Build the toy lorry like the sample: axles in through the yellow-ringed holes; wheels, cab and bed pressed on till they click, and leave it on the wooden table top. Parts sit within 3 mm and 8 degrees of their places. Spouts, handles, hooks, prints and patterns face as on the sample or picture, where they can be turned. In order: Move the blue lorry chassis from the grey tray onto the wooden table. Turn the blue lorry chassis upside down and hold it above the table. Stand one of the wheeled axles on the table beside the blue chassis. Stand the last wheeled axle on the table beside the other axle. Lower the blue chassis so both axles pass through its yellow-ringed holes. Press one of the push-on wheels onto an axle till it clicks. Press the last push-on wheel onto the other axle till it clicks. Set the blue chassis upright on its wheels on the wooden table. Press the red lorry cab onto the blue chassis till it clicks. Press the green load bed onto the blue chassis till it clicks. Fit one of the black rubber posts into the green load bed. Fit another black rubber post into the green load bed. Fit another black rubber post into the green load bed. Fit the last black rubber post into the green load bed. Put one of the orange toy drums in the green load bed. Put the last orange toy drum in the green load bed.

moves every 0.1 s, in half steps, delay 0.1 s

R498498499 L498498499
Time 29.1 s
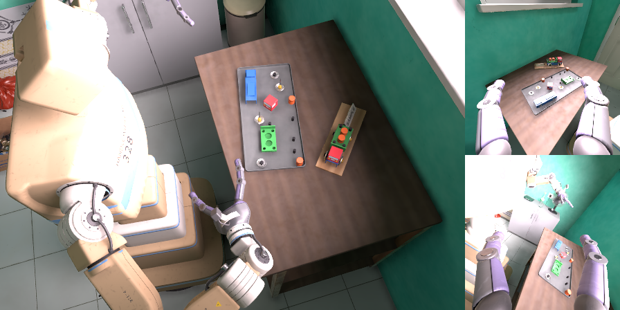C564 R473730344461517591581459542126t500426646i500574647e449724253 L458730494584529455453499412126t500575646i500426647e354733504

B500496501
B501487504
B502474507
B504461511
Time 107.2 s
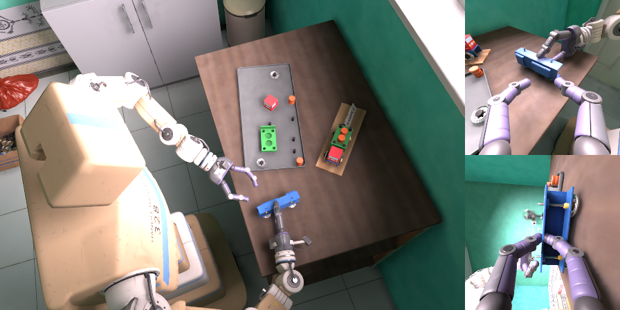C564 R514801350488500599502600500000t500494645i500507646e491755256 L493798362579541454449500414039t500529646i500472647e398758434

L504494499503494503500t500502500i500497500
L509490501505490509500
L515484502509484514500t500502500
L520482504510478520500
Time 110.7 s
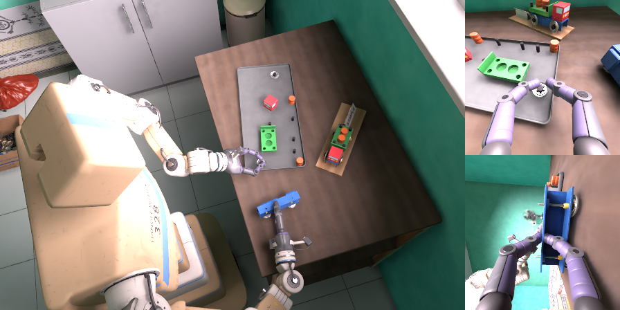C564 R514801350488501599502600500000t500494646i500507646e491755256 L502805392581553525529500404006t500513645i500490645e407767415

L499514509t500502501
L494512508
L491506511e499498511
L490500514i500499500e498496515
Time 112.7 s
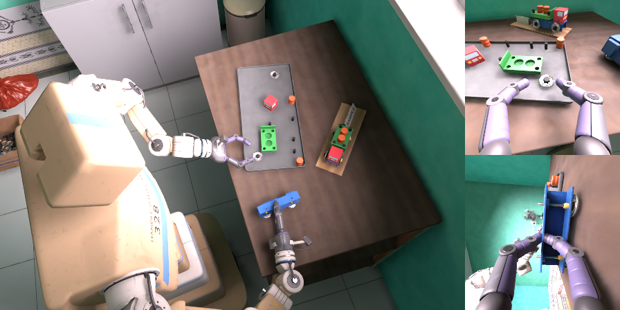C564 R514801350488501599502600500000t500494645i500507646e491755256 L492804400588545512514500401044t500531646i500470647e393761431

L477496501501514491500e486480529
L481496500502512493500e491482524
L489496499
hold
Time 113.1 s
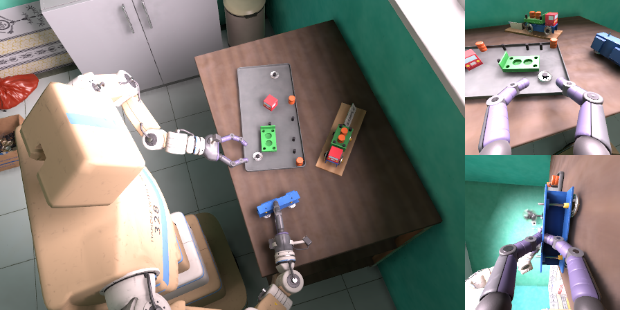C564 R514801350488501599502600500000t500494645i500507646e491755256 L488804400591541504504500400044t500531646i500470647e390757436

hold
hold
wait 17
L514506498
L528516496
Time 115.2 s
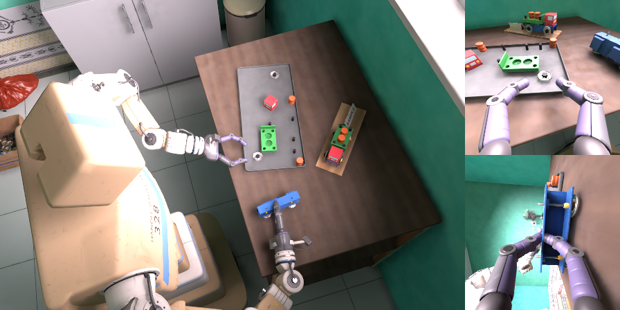C564 R514801350488501599502600500000t500494645i500507646e491755256 L488804400591541504504500400044t500531646i500470647e389757437

L538522495
L537522497
L531520499
L523514499t500495500i500506500
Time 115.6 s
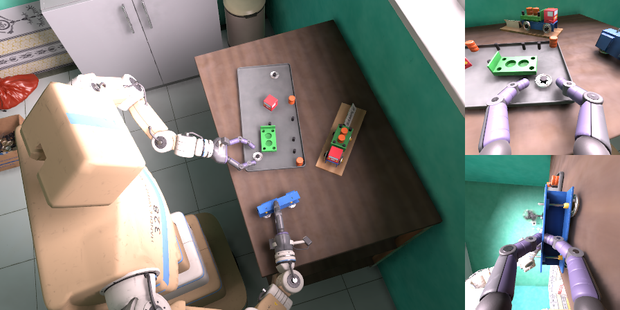C564 R514801350488501599502600500000t500494646i500507646e491755256 L496809399591541504504500400044t500531646i500470647e394759434

L515508500
Lt500495500
Lt500495500i500506500
Lt500495500i500506500
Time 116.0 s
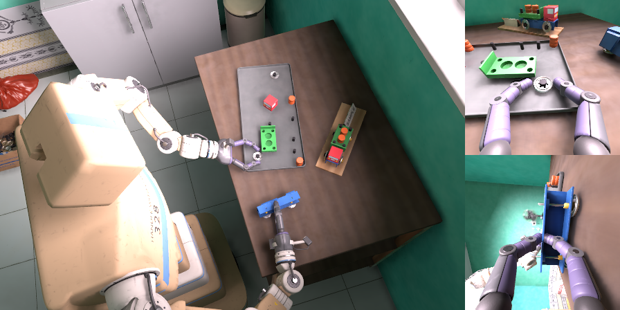C564 R514801350488501599502600500000t500494646i500507646e491755256 L498810399591541504504500400033t500525646i500476647e397760432

Lt500495500
Lt500498499i500503498
Li500503498
hold
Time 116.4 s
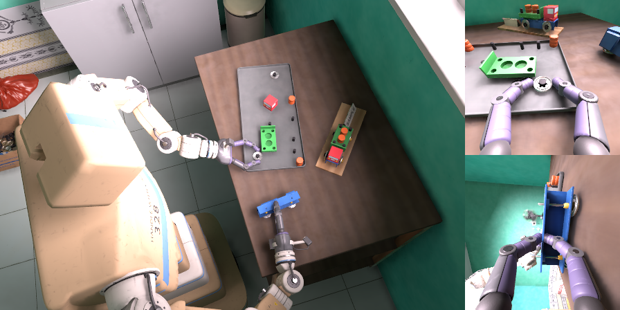C564 R514801350488501599502600500000t500494646i500507646e491755256 L498810399591541504504500400031t500524646i500477647e397760432

L499498498
hold
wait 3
L498484499500502500500
L499468496
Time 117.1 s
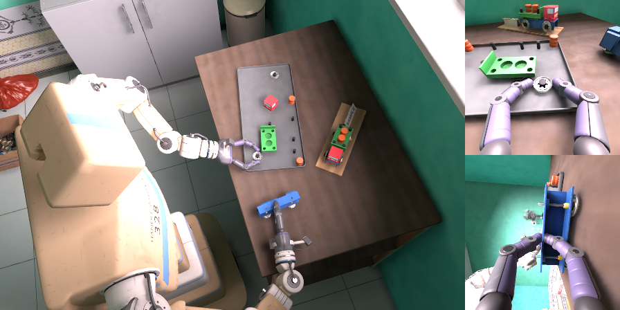C564 R514801350488501599502600500000t500494646i500507646e491755256 L498810399591541504504500400031t500524646i500477646e397760432

L500450487500502500500
L501444475500506500500e510488514
L502446458499510498500e515492508
L503456443499512498500e520498498
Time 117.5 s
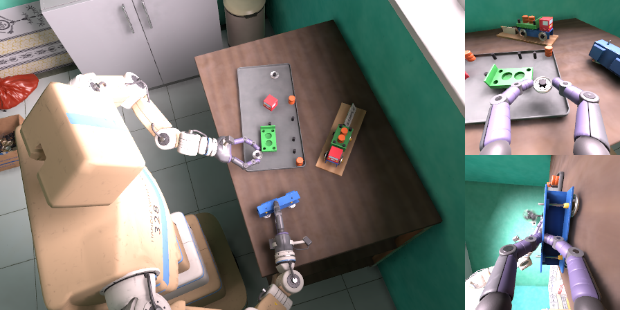C564 R514801350488501599502600500000t500494646i500507646e491755256 L499801396591541501501500400031t500524646i500477646e397758435

L506462429500514500500
L506468429500516500500
L504476424500518500500
L502480426499516498500
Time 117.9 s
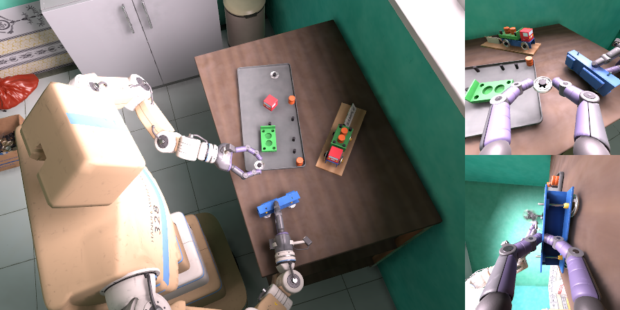C564 R514801350488501599502600500000t500494646i500507646e491755256 L500794382591541491491500400031t500524646i500477646e401759433

L504484425500516500500
L504488424500518500500e532508475
L504492424500518500500e532506475
L504498424500516500500e531508472
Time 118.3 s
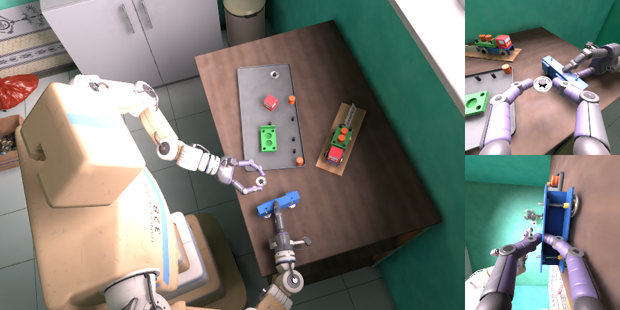C564 R514801350488500599502600500000t500494646i500507646e491755256 L501792366589541481479500402031t500524646i500477646e406761428

L503500434500514500500e527506473
L503500441500514500500
L502498458500510500500
L499498469500508500500
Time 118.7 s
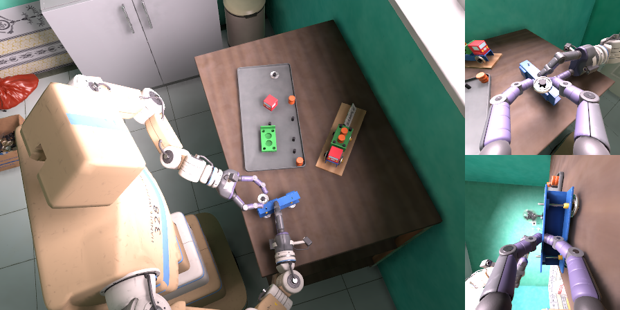C564 R514801349488500599502600500000t500494646i500507646e491755256 L502792353587541472469500405031t500524646i500477646e411763422

L497498484
hold
hold
hold
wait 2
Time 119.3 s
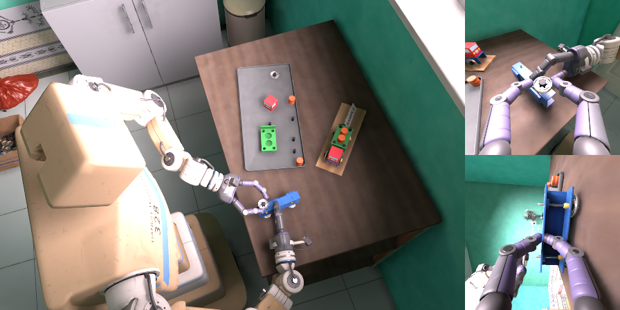C564 R514801350488500599502600500000t500494646i500507646e491755256 L502792350586541470467500406031t500524646i500477646e412763420

hold
hold
hold
L496496501
hold
hold
L498498501
Rt500521488i500468478
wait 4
L503502497499500498500
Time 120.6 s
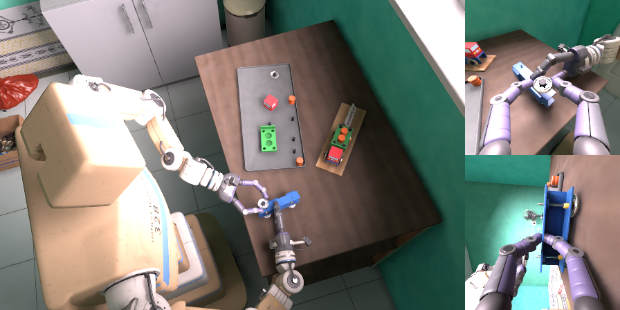C564 R514801350488500599502600500000t500494645i500507646e491755256 L502792350586541470467500406031t500524646i500477646e412763421

L506508494499500496500
L508510493498500494500
L506510494
L503506497
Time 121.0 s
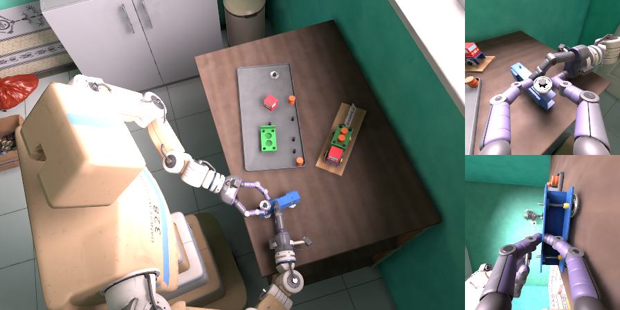C564 R514801350488500599502600500000t500494645i500507646e491755256 L504795349587539470467501405031t500524646i500477646e412764418

L499504498
L498504501
L498504501
L498502501
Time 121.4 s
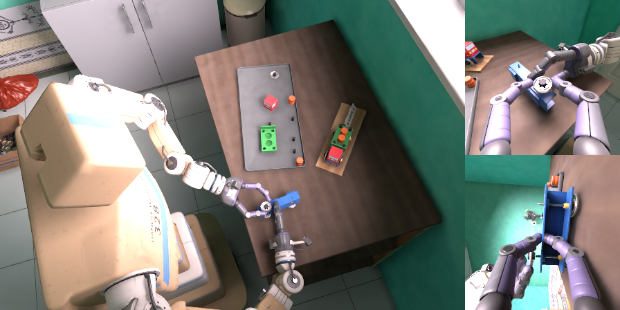C564 R514801350488500599502600500000t500494645i500507646e491755256 L504796349587538470467501406031t500524646i500477646e412764418

L498502499
hold
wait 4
L498500499
L498502499
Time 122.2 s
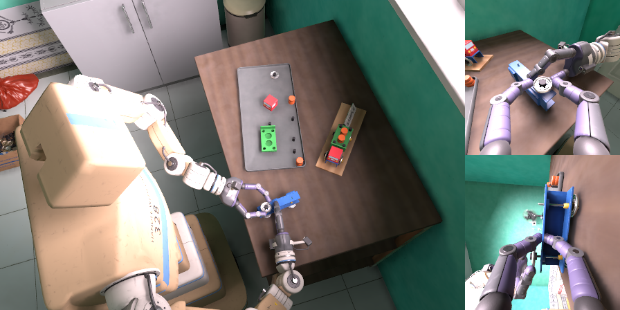C564 R514801350488500599502600500000t500494645i500507646e491755256 L504797349587538470467501406031t500524646i500477646e412764418

hold
L498500501
hold
hold
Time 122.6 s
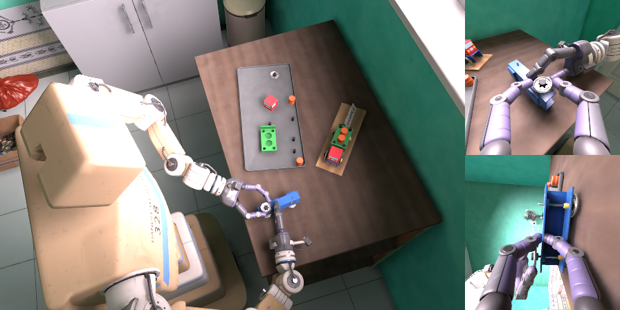C564 R514801350488500599502600500000t500494645i500507646e491755256 L504797349587538470467501406031t500524646i500477646e412765417

hold
Lt500495499i500508499
L498500501t500494498i500509498
L498502501t500498499i500503499
Lt500502500i500498500
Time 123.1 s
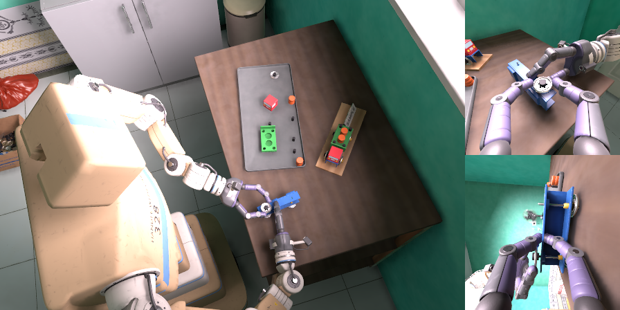C564 R514801349488500599502600500000t500494645i500507646e491755256 L504797349587538470467501406029t500524646i500478647e412765417

Lt500504500i500496500
L496496499
L496488499
L498482501t500496500i500505500
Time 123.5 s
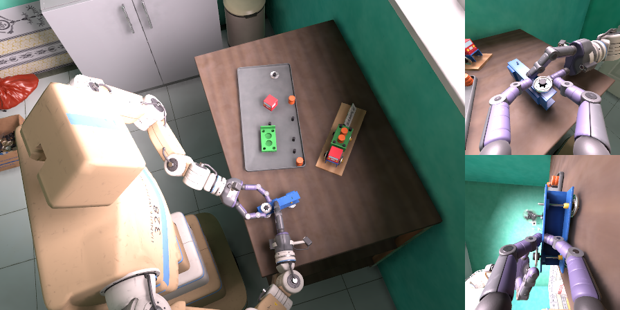C564 R514801350488500599502600500000t500494645i500507646e491755256 L504798349587538470467501406036t500527646i500475647e412765417

L500480500i500505500e509494508
L498480501i500505500e511494507
L498488501502500506500t500496500i500505500
L498494501504500513500t500496500i500505500
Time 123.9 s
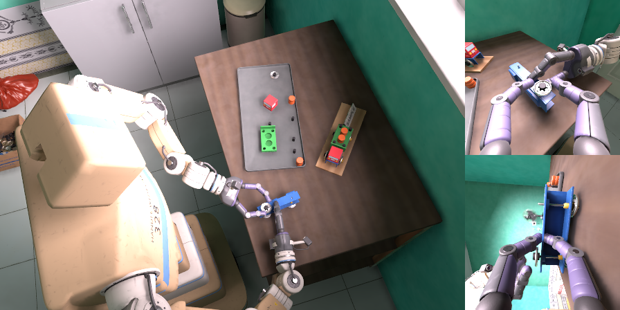C564 R514801350488500599502600500000t500494645i500507646e491755256 L504795349587539470467501406028t500524646i500478647e413764418

L498496499505500517500i500505500
L498494501505500517500t500496500i500505500
L498496499505500517500t500496500i500505500
L498496501505500517500i500505500
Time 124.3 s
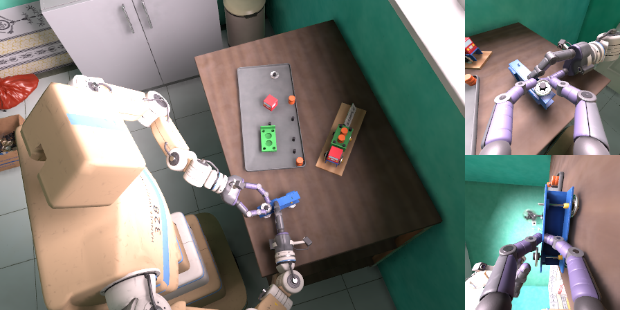C564 R514801349488500599502600500000t500494645i500507646e491755256 L504794349583548471467500406019t500520646i500484647e416762419

L498496501504500511500t500496501i500505500
Lt500496501i500505500
Lt500496500i500505500
Lt500494500i500505500
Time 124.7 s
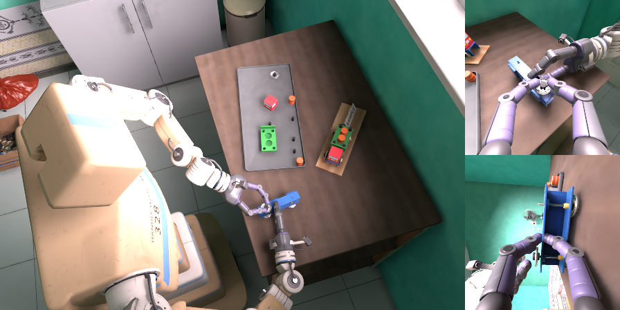C564 R514801350488500599502600500000t500494645i500507646e491755256 L504794349579556473468500405009t500515646i500489647e418761419

Lt500494500i500505500
Lt500495500i500504500
L498500499t500495500
L498504499t500492496i500513494
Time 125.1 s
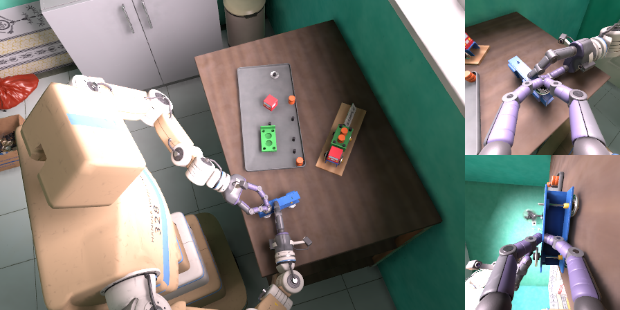C564 R514801349488500599502600500000t500494645i500507646e491755256 L504794349579556473467500405000t500509646i500494647e418761419

L498510501t500481489i500528483
L496514501t500477486i500534477
L494520502t500475485i500537474
L494526502t500473483i500540470
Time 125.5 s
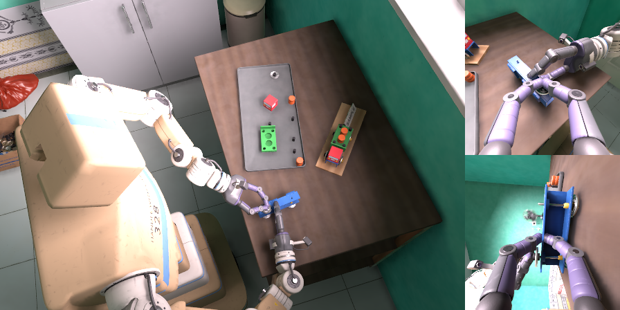C564 R514801349488501599502600500000t500494645i500507646e491755256 L504795349579555472467499405000t500506645i500495646e418762419

L494534502t500471480i500543466e501500496
L492538502
L492538502
L492536502
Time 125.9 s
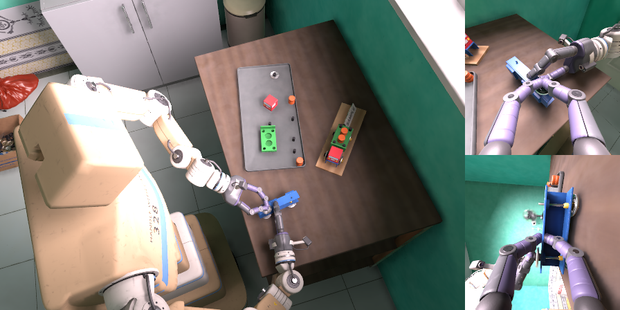C564 R513801349488501599502600500000t500494645i500507646e491755257 L504795348580553472467499405000t500505645i500496646e418761419

L494526502
L495514504
L494502502
L496490501
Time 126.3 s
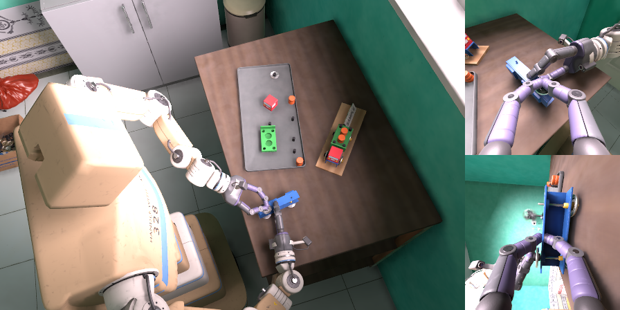C564 R514801350488500599502600500000t500494645i500507646e491755257 L504795349579554472467499405000t500505645i500496646e418761419

L496490501
L496490499
Lt500474483i500539470
L498496499t500471481i500542466
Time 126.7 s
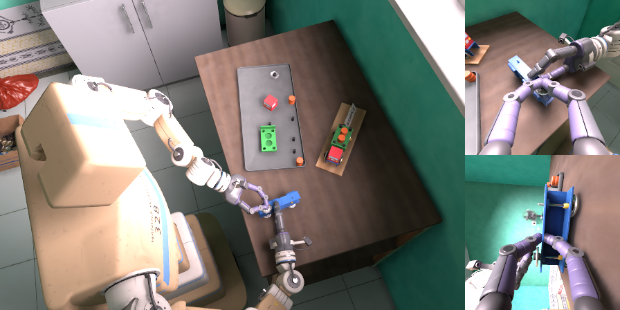C564 R514801350488500599502600500000t500494645i500507646e491755256 L504794349579556473467500405000t500505645i500496646e418761419

L498496501
L495478504
L491458511500498500500t500472481e505490515
L489446539502492499500t500483489i500529479e497486530
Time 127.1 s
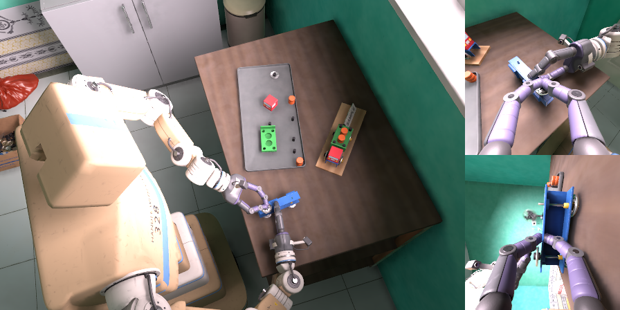C564 R514801349488500599502600500000t500494645i500507646e491755256 L504793349579556473467500405000t500505645i500496646e418761420

L492444569501486498500t500507499i500499496e484482545
L495462594501482496500t500524501i500475501e470480553
L499486607501480496500t500526501i500472501e462480553
L502498615501478496500i500475503e457480551
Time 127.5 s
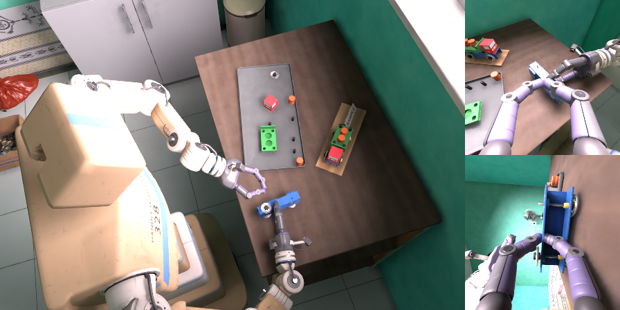C564 R514801349488500599502600500000t500494645i500507646e491755256 L503783362581555480475501403002t500512644i500493644e415757428

L502500616500476494500t500508500e458478548
L502500616500476494500i500496500
L502504616501476496500
L502506615501476496500
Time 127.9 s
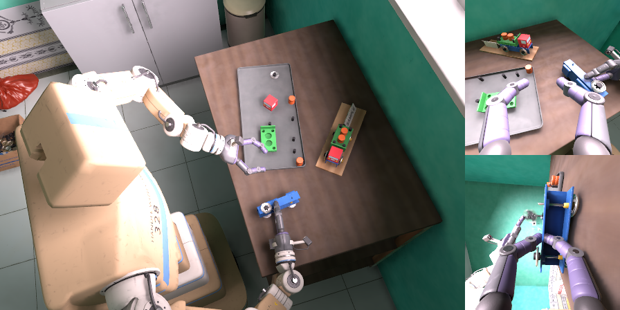C564 R514801350488500599502600500000t500494645i500507646e491755256 L504783386585552493491501400046t500532646i500469647e406753438

L502508615503476495500t500499501i500501500e470476530
L502510616501476496500
L504514614501478496500t500499500
L504518614501478496500
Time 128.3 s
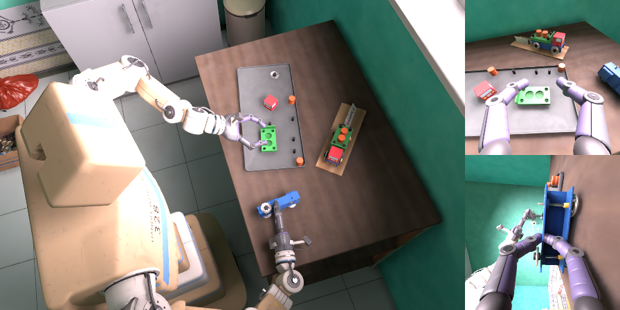C564 R514801350488501599502600500000t500494645i500507646e491755256 L504785410587549507507502400045t500531646i500469647e399748445

L502522610503478495500
L502524610503476495500e492492509
L503526612501476496500e500494506
L503528612501478496500e502498501
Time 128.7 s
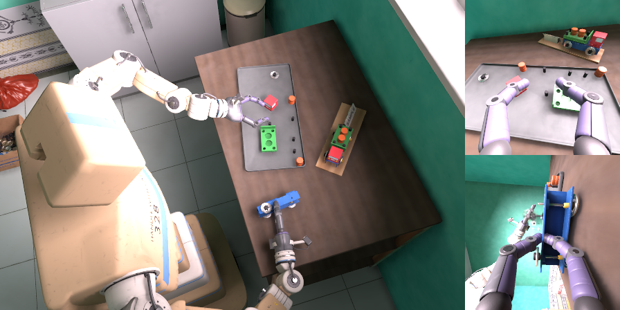C564 R514801350488501599502600500000t500494645i500507646e491755256 L505790434586546521523502403044t500531646i500470647e395746447

L502530610501478496500e507504496
L504532608501478496500e514508491
L504532608501476496500e522510489
L504530603501478496500
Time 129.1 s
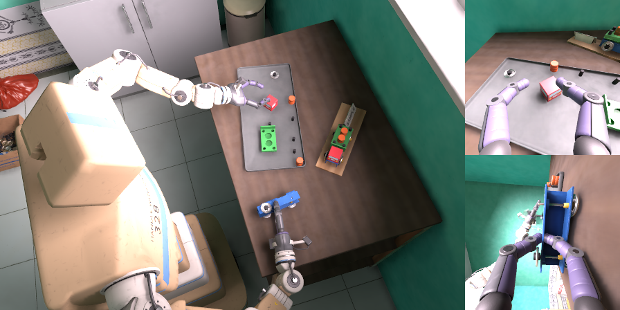C564 R514801350488501599502600500000t500494645i500507646e491755256 L506796457583544534537501407044t500531646i500470647e395746447

L503528593501480496500e526522475
L501520571501486498500e521526473
L498514547502490499500e518524476
L498506521502494499500
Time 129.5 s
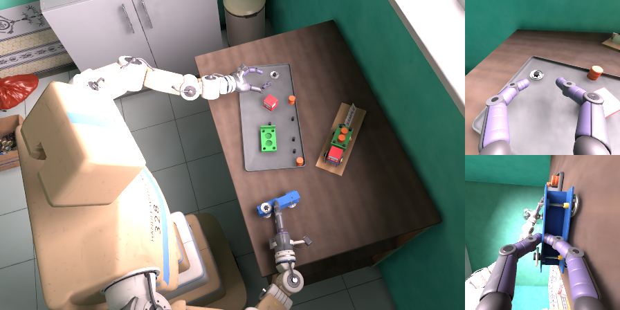C564 R514801350488501599502600500000t500494645i500507646e491755256 L507802477579541545549500413044t500531646i500470647e400749443

hold
hold
hold
L499496498
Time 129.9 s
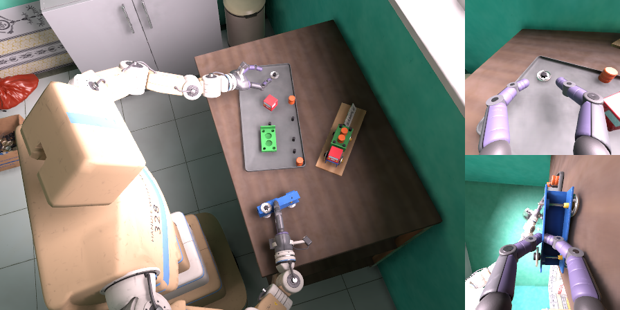C564 R514801350488501599502600500000t500494645i500507646e491755256 L507804480578541547552500414044t500531646i500470647e401751442

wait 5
L499494496
hold
Ri500468479 L499496496
hold
hold
hold
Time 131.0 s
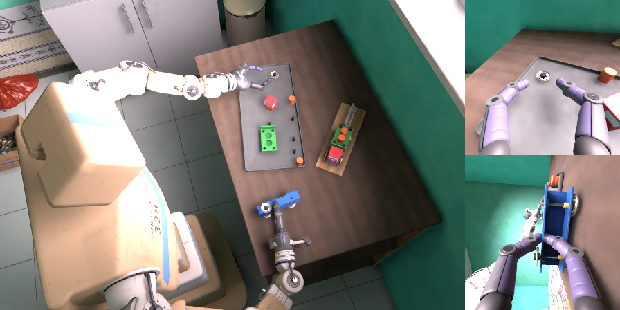C564 R514801350488501599502600500000t500494645i500507646e491755256 L507804480578541547552500414044t500531646i500470647e401751442

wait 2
L510504505
L522514512
L531520518
L532520517
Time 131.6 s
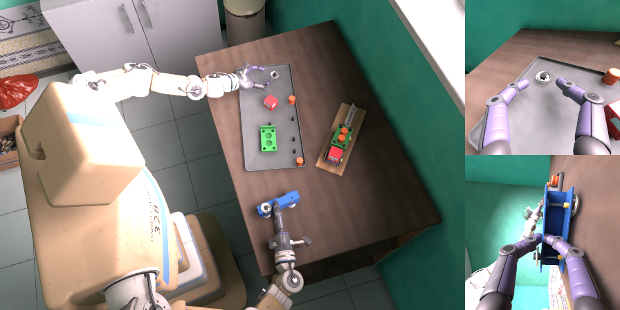C564 R514801350488501599502600500000t500494645i500507646e491755256 L511806482578541547551500414044t500531646i500470647e404752440

L527518515
L519514509t500496500i500505500
L510506505
L504500501t500496500i500505500
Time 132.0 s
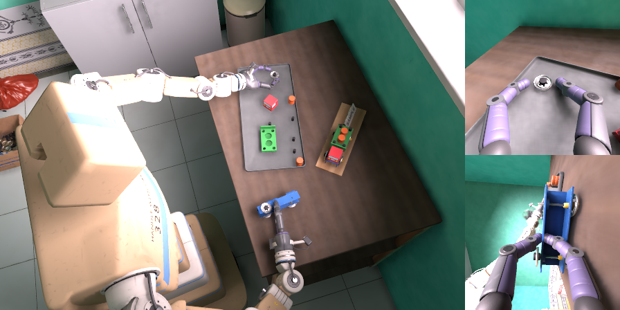C564 R514801350488501599502600500000t500494645i500507646e491755256 L516810485578541547551500414041t500529646i500471647e415752435

Lt500496500i500505500
L498498499t500496500i500505500
Lt500496500i500505500
Lt500499500i500501500
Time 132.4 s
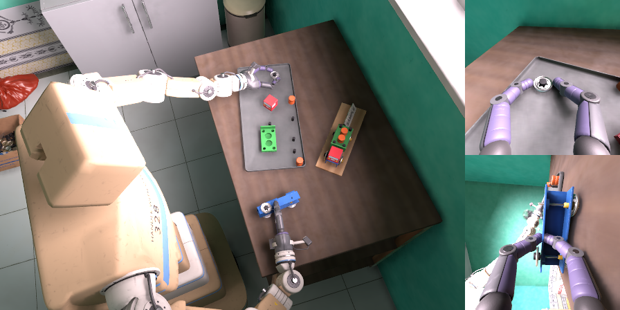C564 R514801350488501599502600500000t500494645i500507646e491755256 L517810485578540547551500414032t500526646i500477647e417752434

Lt500499500i500503499
Lt500497500i500504499
hold
Lt500497499
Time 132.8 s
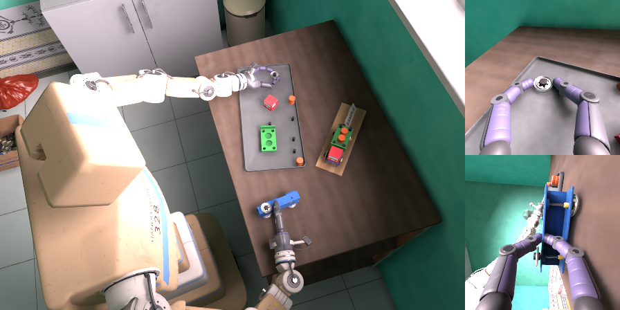C564 R514801350488501599502600500000t500494645i500507646e491755256 L517810485578540547552500414031t500526646i500477647e417752434

hold
hold
hold
L497484497
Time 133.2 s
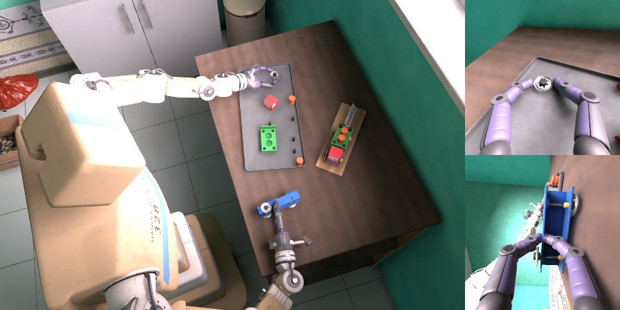C564 R514801350488501599502600500000t500494645i500507646e491755256 L517810485578540547552500414031t500526646i500477647e417752434

L496468495
L498450486500506500500
L499444469500512500500
L500452452500518500500
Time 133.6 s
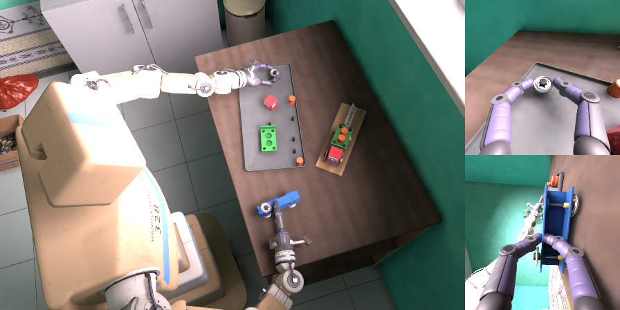C564 R514801350488501599502600500000t500494645i500507646e491755256 L517803482580541544549500413031t500525646i500477647e410750439

L502468439500524500500
L502480432500528500500
L504484432499528498500
L502486430499528498500
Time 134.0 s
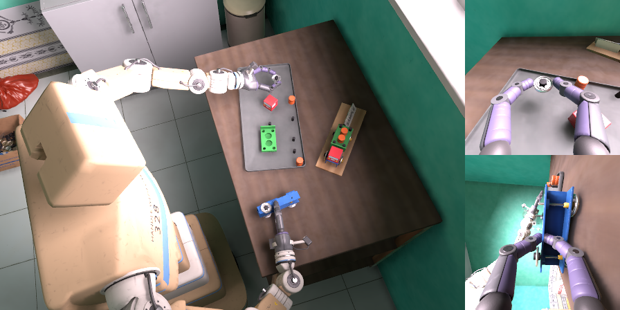C564 R514801350488501599502600500000t500494645i500507646e491755256 L517798471585541532535500406031t500525646i500477647e405749442

L502486432500528500500
L504486430500528500500
L504488432500526500500
L502488432500528500500
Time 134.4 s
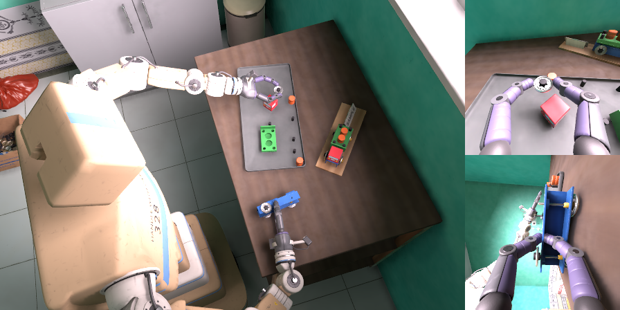C564 R514801350488501599502600500000t500494645i500507646e491755256 L518796456590541515516500401031t500525646i500477647e402748444

L502488432500528500500
L504488432500528500500
L504488432499526498500
L504488432499528498500
